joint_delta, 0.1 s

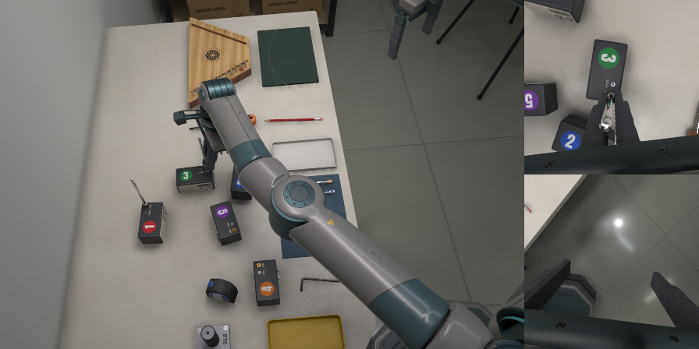R joints 98 39 -84 70 -88 103 -148, 721 -335 212, 0 0 -100, 0 -100 0, 128. L joints 90 9 -97 25 83 -87 -89, 852 273 71, 6 22 -97, 96 -27 0, 10. Torso joints 629. Camera 228 550 1126, 41 -30 -86, -64 -77 -4

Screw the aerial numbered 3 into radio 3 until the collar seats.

R500500500499500500499500 L500502500503499502502490
